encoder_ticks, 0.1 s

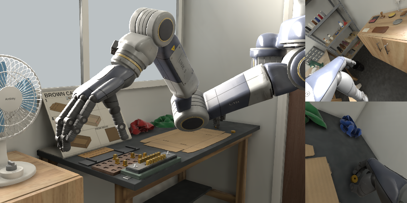R joints 92 76 -105 25 81 -36 28, 213 -864 16, 0 0 -100, 12 -99 0, 27, tips 15 26 124, 23 68 125, 6 67 125, -10 40 66, -22 39 60. L joints -4 70 48 89 -47 -95 -22, 522 456 264, 0 0 -100, -77 -64 0, 96, tips 15 12 123, 21 -106 124, 4 -106 125, -13 -107 122, -28 -104 102. Torso joints 570. Base. Camera 337 976 406, 15 -98 -13, -99 -15 1
3091,2912,852,2329,2967,1633,2362,27,15,26,124,23,68,125,6,67,125,-10,40,66,-22,39,60,2002,2844,2595,3065,1514,970,1799,96,15,12,123,21,-106,124,4,-106,125,-13,-107,122,-28,-104,102,570,0,0,2048

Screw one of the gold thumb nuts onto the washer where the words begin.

3091,2912,851,2330,2966,1633,2362,20,15,30,124,23,64,125,6,63,125,-10,40,66,-21,39,60,2002,2844,2595,3065,1514,970,1799,96,15,12,123,21,-106,124,4,-106,125,-13,-107,122,-28,-104,102,570,0,0,2048
